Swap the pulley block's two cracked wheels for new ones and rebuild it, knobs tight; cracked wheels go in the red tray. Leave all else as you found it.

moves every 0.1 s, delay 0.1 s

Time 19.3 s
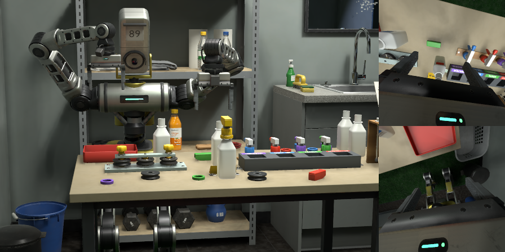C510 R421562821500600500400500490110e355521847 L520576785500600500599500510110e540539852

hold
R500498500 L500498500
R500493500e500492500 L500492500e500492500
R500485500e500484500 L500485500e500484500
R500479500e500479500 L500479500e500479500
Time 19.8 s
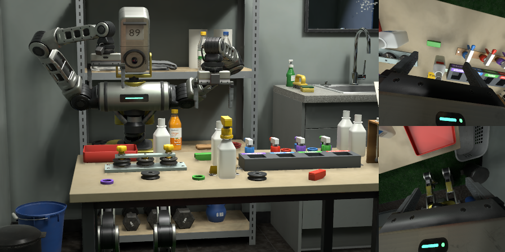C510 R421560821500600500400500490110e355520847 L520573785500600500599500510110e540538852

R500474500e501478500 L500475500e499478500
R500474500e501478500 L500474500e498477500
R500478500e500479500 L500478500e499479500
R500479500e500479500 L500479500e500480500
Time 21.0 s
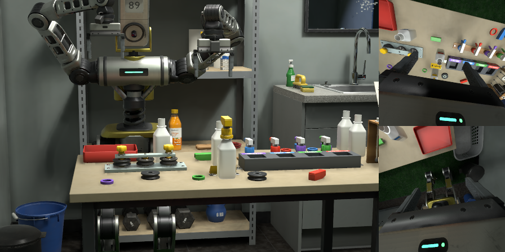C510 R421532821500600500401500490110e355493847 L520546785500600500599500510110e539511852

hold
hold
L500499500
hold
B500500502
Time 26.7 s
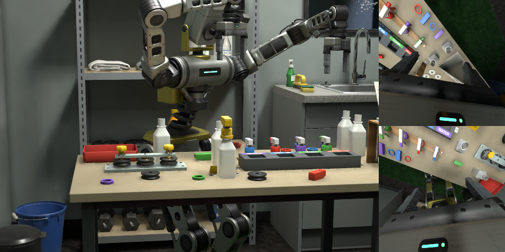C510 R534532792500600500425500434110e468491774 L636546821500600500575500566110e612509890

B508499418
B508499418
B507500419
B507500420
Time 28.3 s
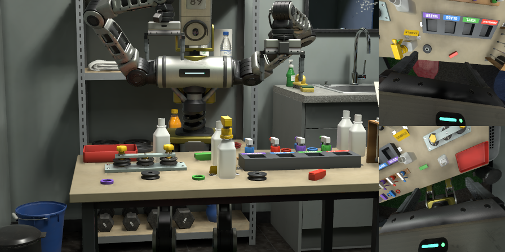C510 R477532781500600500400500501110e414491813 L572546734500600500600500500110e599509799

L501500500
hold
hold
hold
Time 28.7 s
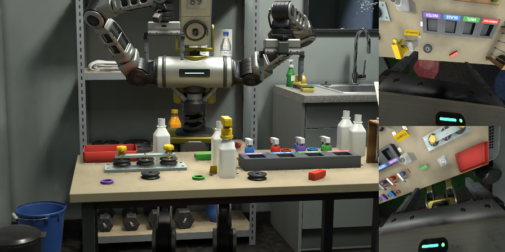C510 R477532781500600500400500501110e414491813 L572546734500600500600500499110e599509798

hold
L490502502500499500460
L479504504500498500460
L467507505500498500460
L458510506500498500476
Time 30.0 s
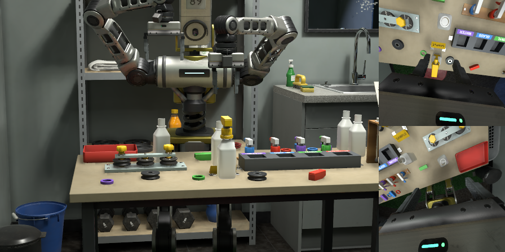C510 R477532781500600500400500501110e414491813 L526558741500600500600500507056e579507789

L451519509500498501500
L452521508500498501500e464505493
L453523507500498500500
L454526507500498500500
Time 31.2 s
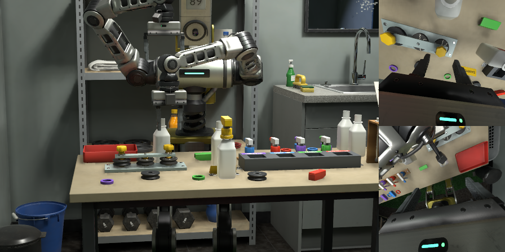C510 R477532781500600500400500501110e414491814 L482589748500600500599500516056e545520781

L500504500
R500500500500503500500
R500500500500521500500
R500500500500541500500e505489512
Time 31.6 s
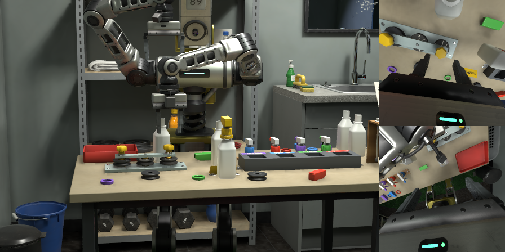C510 R477532781500600500400500503110e414491814 L482591748500600500599500516056e545521780

R500500500500550500500
R500500500500551500500e504492509
R500500500500551500500e502498503
R500500500500551500500
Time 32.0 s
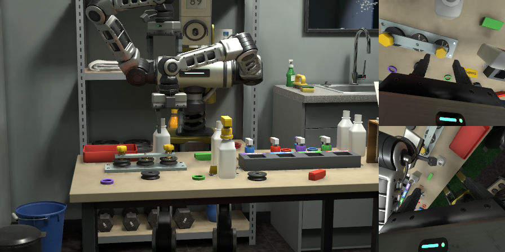C510 R477532781500600500424500565110e416487818 L482590748500600500599500516056e545521780

R500500500500551500500e501498502
R500499500500551500500e499501498
R500500500500551500500e499501499
R500500500500551500500e500500501
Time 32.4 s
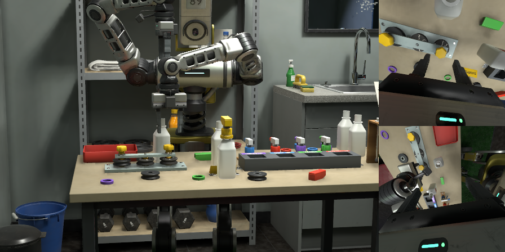C510 R477532781500600500490500599110e417487819 L482590748500600500599500516056e545521780

R500500500500551500500e499500500
R500500500500551500500e499501499
R500500500500551500500e500500500
R500500500500551500500e500500501
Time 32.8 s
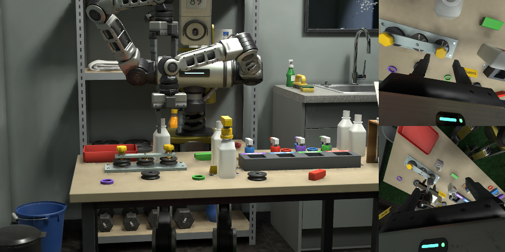C510 R477532781500600500561500579110e417487819 L482590748500600500599500516056e545521780

R500500500500552500500e499501499
R500500500500552500500e499501498
R500500500500551500500e500500500
R500500500500551500500e500500501
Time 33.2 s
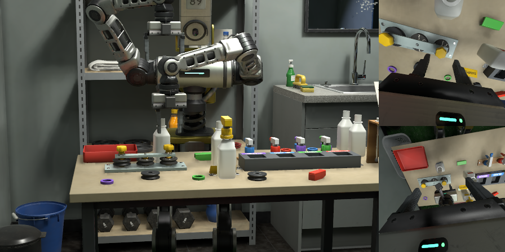C510 R477532781500600500599500514110e416487818 L482590748500600500599500516056e545521780

R500500500500551500500e500501499
R500500499500549500460
R496503495500538500460e499500500
R493506493500524500460e495505495
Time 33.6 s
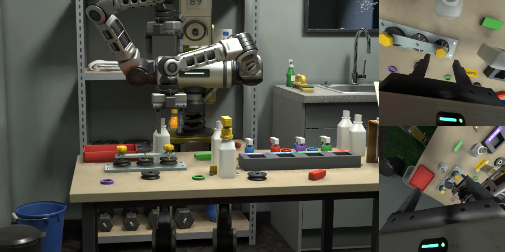C510 R477532780500600500582500442106e417486819 L482591748500600500599500516056e545521780

R494505494500512500482e495505495
hold
R500500500
hold
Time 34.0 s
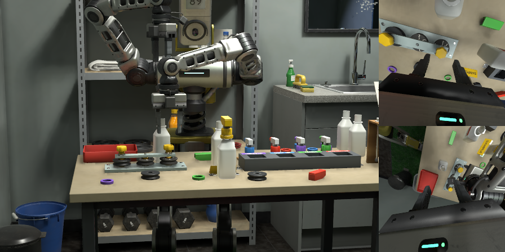C510 R475534778500600500566500425057e415488818 L482591748500600500599500516056e545521780

hold
hold
hold
R493506491500508500500
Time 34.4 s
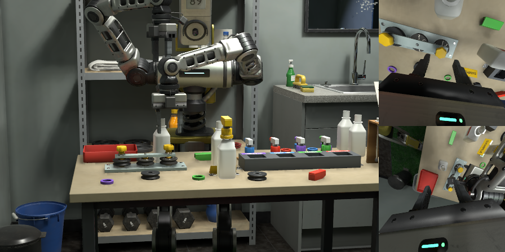C510 R475534778500600500566500425057e415488818 L482591748500600500599500516056e545521780

R484514482500515500500
R479519477501518500500e488513490
R477521475500519500500e487516488
R477523474500519500500
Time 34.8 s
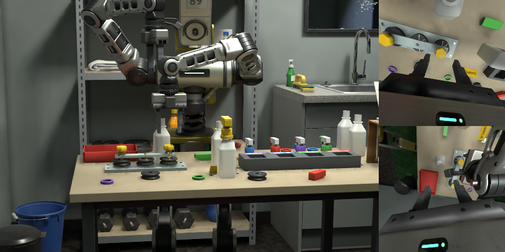C510 R468540771500600500549500413057e412491816 L482591748500600500599500516056e545521780

R478524475500518500500
R478525476500518500500
R479526476499519500500e490516489
R479528476499519500500e490518487
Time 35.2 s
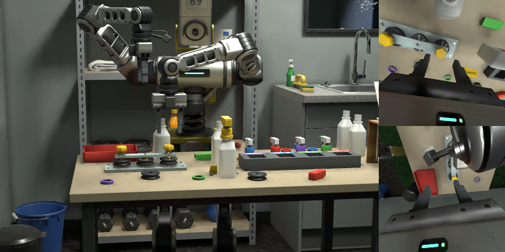C510 R458551760500600500523500403057e409496812 L482590748500600500599500516056e545521780

R480529477500518500500e491519487
R481530479500518501500e492520488
R483531480500518501500
R484533482500518500500
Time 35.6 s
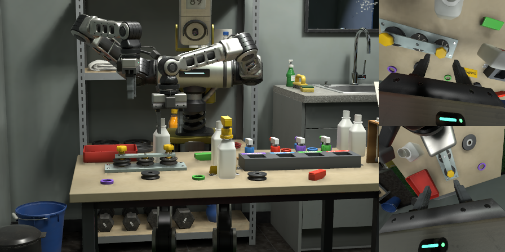C510 R450564750500600500495500400057e405505806 L482591748500600500599500516056e545521780

R486535485499518500500e495517491
R489535488499519500500e493520491
R492534491500519500500
R495529495500518500500
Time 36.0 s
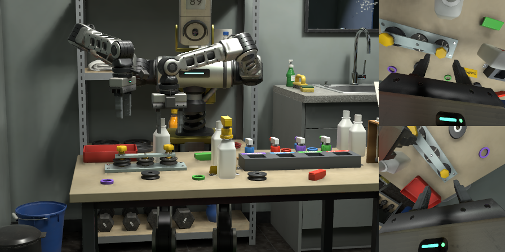C510 R445579744500600500467500406057e403512802 L482590748500600500599500516056e545521780

R498523497500517500500
R500517499500510500500
R500512500499503500500
R500509501
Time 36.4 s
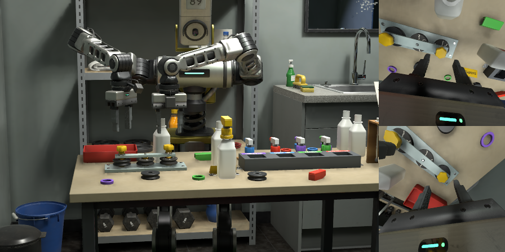C510 R444588743500600500450500414057e403516799 L482591748500600500599500516056e545521780

R500507500500500500500
hold
R500501500
hold
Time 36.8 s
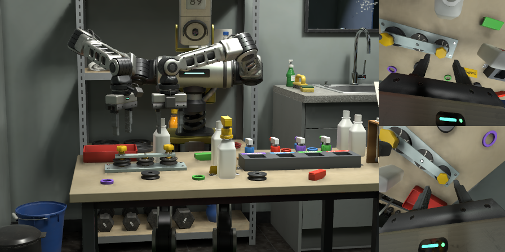C510 R444590743500600500449500414057e402517799 L482591748500600500599500516056e545521780

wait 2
R498505500 L499505499
R497511499 L498512499
R498519499 L498519499e495508498
R499524500 L499523500e495508498
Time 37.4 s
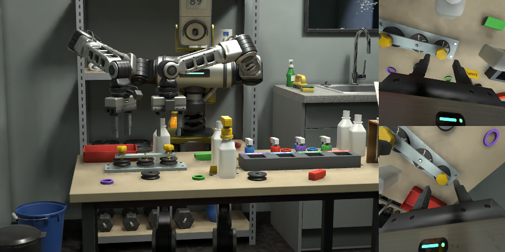C510 R443594742500600500449500414057e402518799 L482594748500600500599500516056e545522780

R500522501e498512495 L500521500
R500517500e496515496 L500517500
R500512500 L500512500
R500508500 L500509500500499500500
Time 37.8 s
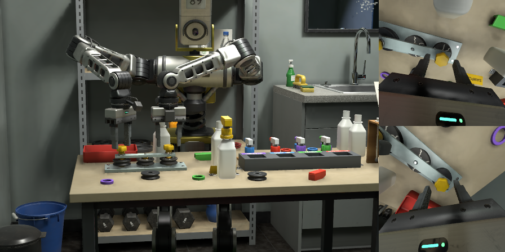C510 R443602743500600500449500414057e401523797 L482602748500600500599500516056e543526779

R501504500 L500504500500498500500
L500501500500498500500
R500500500
L500500500500499500500
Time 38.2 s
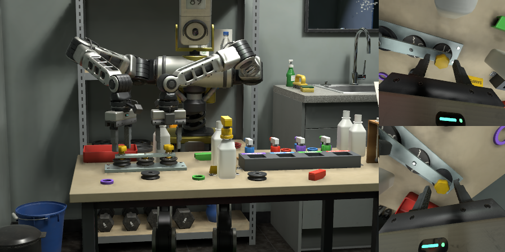C510 R443604743500600500449500414057e401524796 L482604748500600500598500519056e543527779

R500500500500500500460 L500500500500499500460
R500500500500500500460 L500500500500500500460
R500500500500500500460 L500499500500500500460
R500500500500500500490
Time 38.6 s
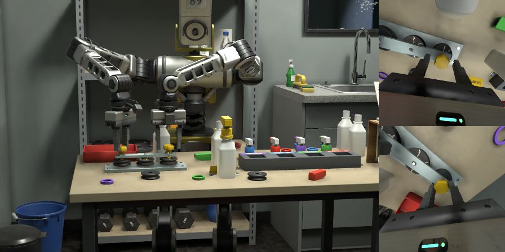C510 R443604742500600500449500414035e401524796 L482604748500600500598500519056e543527779

R500500500500500500490 L500500500
R500500500500500500490 L500500500500500500460
L500500500500500500490
L500500500500500500490
L500500500500500500490
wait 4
R500500500500477500500 L500500500500477500500
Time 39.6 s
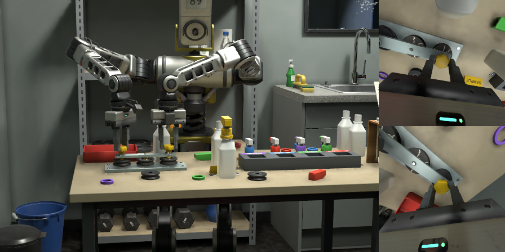C510 R443604742500600500449500414035e401524796 L482604748500600500598500519035e543527779

R500500500500454500500 L500500500500454500500
R500500500500445500500 L500500500500445500500
R500500501500444500500 L500500500500444500500
R500500501500444500500 L500500500500444500500e498497502
